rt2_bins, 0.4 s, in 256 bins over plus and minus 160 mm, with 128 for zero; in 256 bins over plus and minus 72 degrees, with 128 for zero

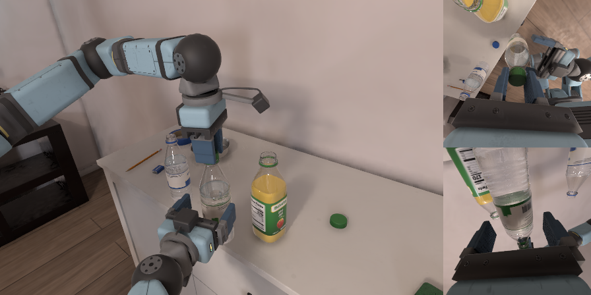R 525 300 160, 43 90 0, -90 43 0, 88. L 539 334 271, 0 0 -100, -34 -94 0, 31. Camera 574 -153 538, -2 88 -47, 100 -3 -9

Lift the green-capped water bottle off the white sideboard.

0 128 128 128 128 128 128 48 115 99 128 128 128 105 188
